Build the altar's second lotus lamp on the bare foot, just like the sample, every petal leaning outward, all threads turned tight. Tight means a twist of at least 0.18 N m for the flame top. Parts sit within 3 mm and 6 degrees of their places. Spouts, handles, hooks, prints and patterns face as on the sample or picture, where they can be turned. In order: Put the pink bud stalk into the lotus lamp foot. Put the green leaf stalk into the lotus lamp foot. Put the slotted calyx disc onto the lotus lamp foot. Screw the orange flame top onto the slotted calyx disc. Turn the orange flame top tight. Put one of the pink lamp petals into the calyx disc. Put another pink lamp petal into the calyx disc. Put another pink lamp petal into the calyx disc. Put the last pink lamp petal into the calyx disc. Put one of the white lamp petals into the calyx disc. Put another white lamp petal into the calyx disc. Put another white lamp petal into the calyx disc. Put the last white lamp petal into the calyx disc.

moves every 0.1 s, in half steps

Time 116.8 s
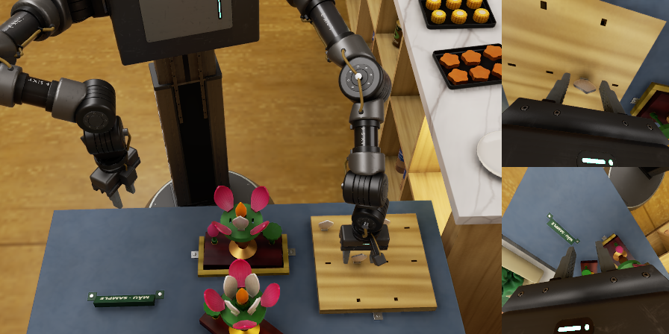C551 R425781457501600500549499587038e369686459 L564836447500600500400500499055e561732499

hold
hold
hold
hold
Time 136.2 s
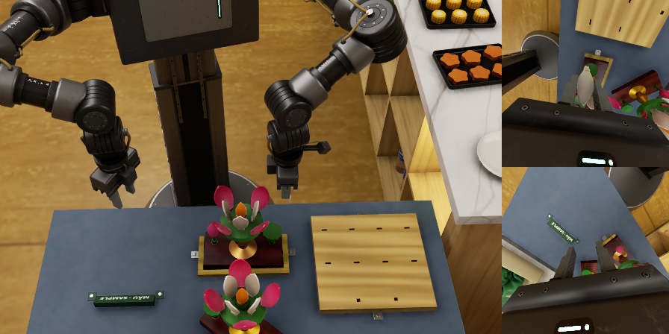C551 R424781457501600500549499587038e369686459 L517792471500600505493505400028e563695497

L455452500501576504500
L455452498501576504500e457454491
L455452500501576504500e458448495
L455452500503578505500
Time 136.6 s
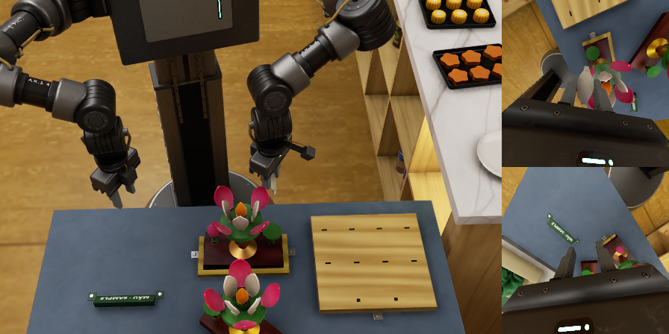C551 R424781457501600500549499587038e369686459 L507782471500600506441505419028e555685495

L453458500503578505500
L453464498503576505500
L455478498503576507500
L457494499503574507500
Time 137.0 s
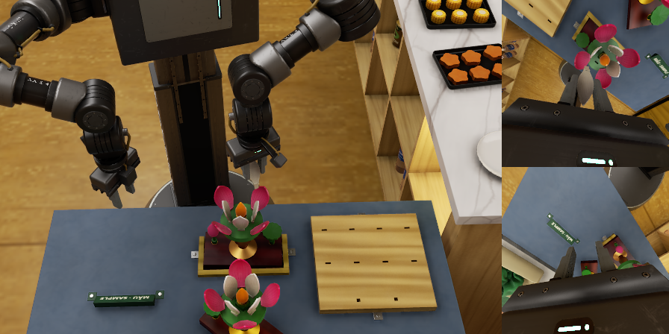C551 R424781457501600500549499587038e369686459 L498776470500600508408503462028e546678494

L457524501501572506500
L461554500501564506500
L475580501501542504500e466548478
L488590499500524502500e474556480
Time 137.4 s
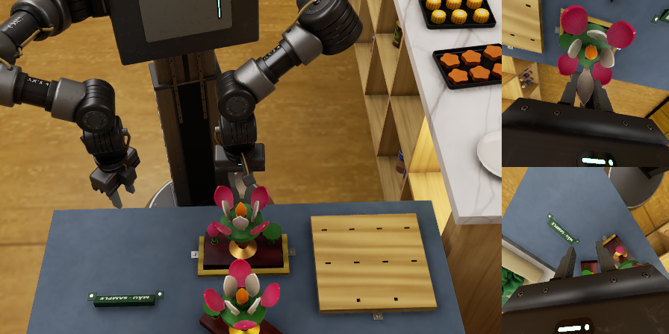C551 R424781457501600500549499587038e369686459 L491788470500600509400500500028e537683490

L496578499
L500556500
L502528500
L500510502
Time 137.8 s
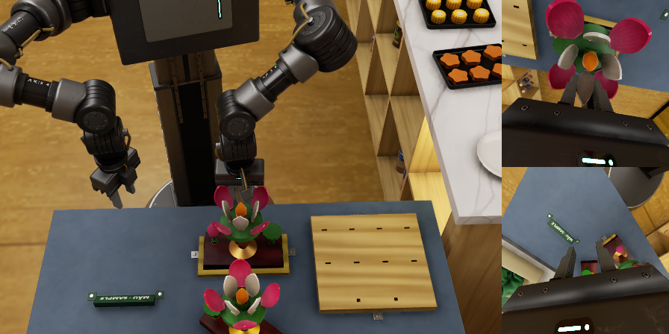C551 R425781457501600500549499587038e369686459 L491798470500600509400500502028e535692488

L500500502500500500500
hold
L500500500
L500508500
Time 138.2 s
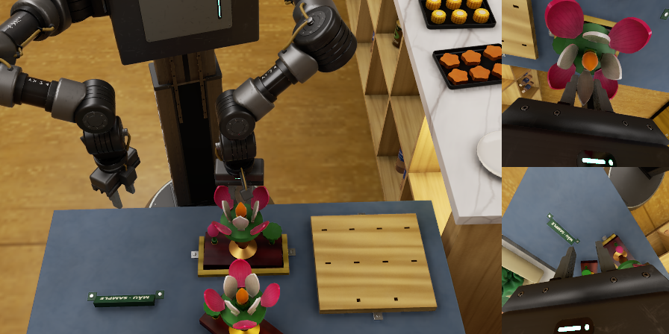C551 R424781457501600500549499587038e369686459 L491798470500600509400500502028e535692488

L500516500502500500500
L500524500
L500526498
L500524500
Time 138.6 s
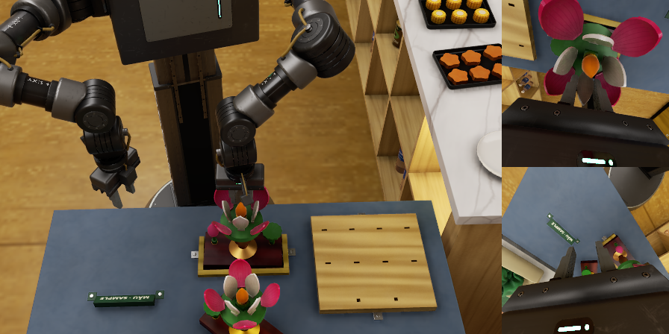C551 R424781457501600500549499587038e369686459 L491802470500600510400500502028e534696487

L500518500
L500512500
hold
hold
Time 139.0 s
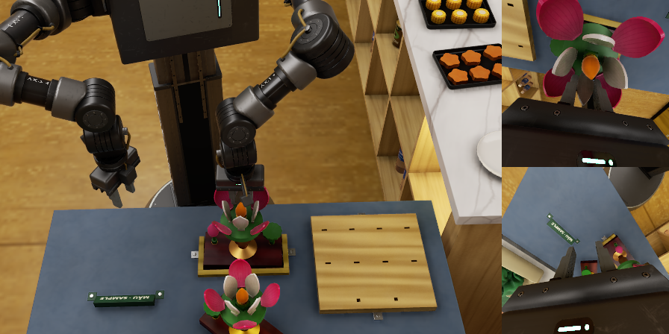C551 R424781457501600500549500587038e369686459 L491803470500600509400500502028e534697487

hold
L500508500
L500504500500500500520
hold
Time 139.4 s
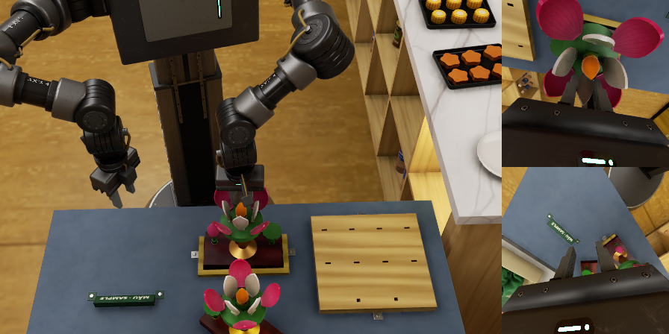C551 R424781457501600500549499587038e369686459 L491803470500600509400500502028e534697487

hold
hold
hold
hold
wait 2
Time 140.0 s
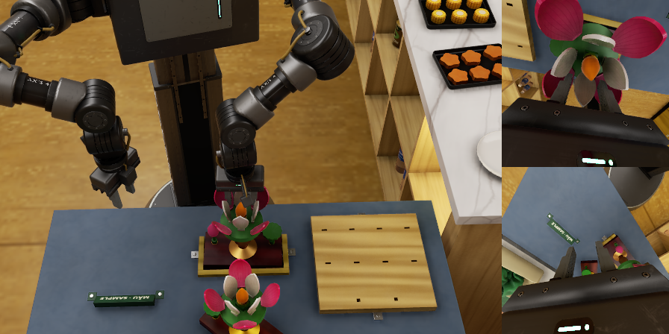C551 R424781457501600500549499587038e369686459 L491804470500600509400500502048e534697487

L500480500
L500460498
L506438501
L517426508
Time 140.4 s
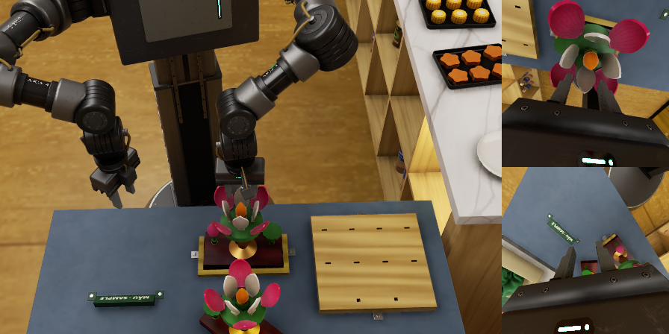C551 R424781457501600500549499587038e369686459 L491796470500600509400500502048e536692488

L540432523e548440523
L565450539e567450529
L581466549e583462535
L585472551e586468539
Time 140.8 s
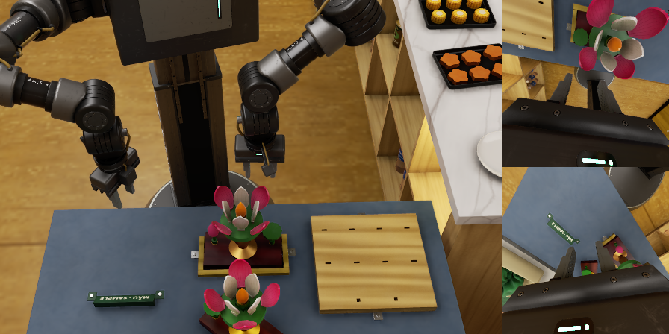C551 R424781457501600500549499587038e369686459 L505784478500600509400500502048e548681494

L585476553502500500500e585472543
L583476551e582476547
L579476550e577476550
L574478547e569480550
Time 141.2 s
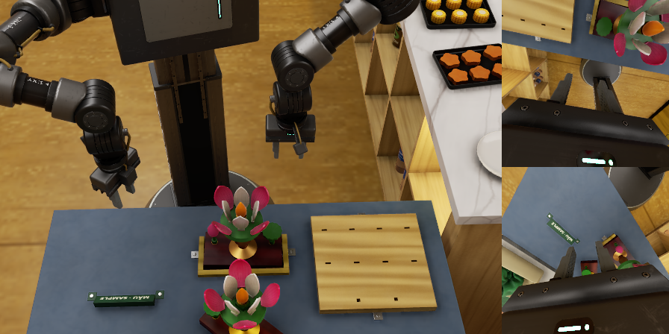C551 R424781457501600500549499587038e369686459 L520780487500600509400500502048e566676504

L559484538e554484543
L540490523
L518494510
hold
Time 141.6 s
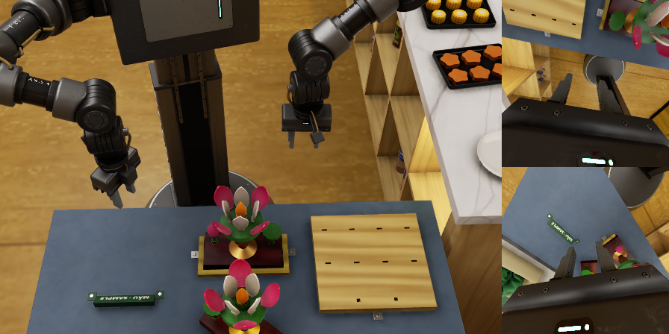C551 R425781457501600500549499587038e369686459 L529777493500600509400500502048e574673510

hold
hold
hold
hold
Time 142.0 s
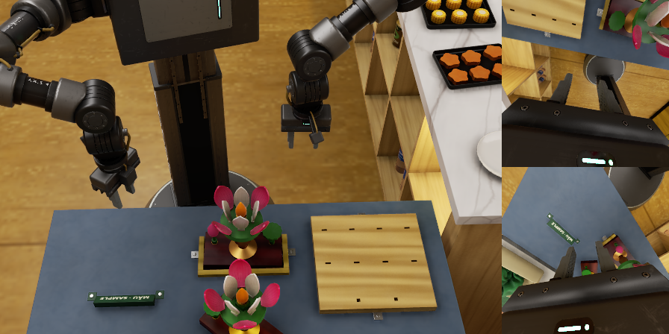C551 R424781457501600500549499587038e369686459 L529777493500600510400500502048e574673510

hold
hold
hold
hold
hold
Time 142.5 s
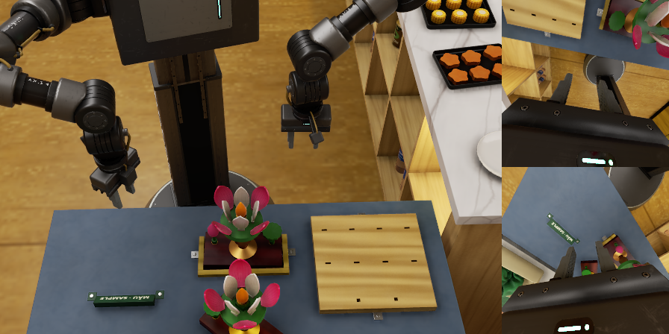C551 R424781457501600500549499587038e369686459 L529777493500600510400500502048e574673510

hold
hold
hold
hold
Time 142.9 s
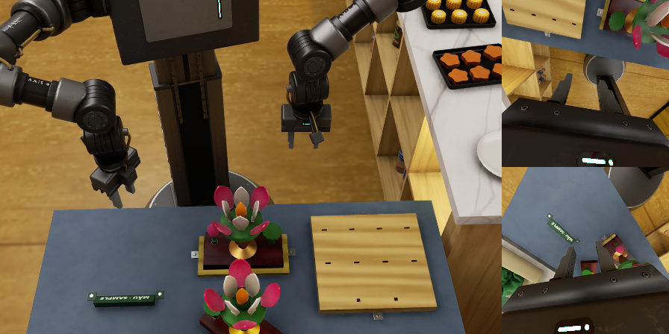C551 R425781457501600500549499587038e369686459 L529777493500600510400500502048e574673510

hold
hold
hold
hold
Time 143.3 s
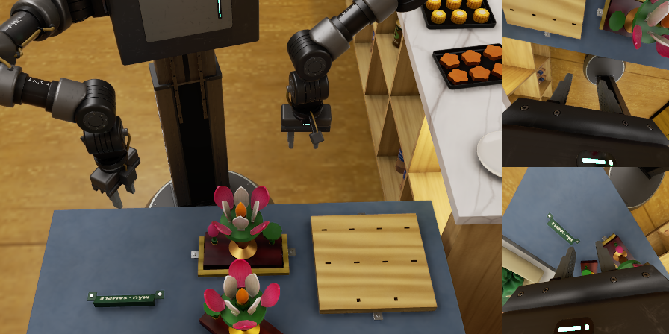C551 R424781457501600500549499587038e369686459 L529777493500600510400500502048e574673510

done
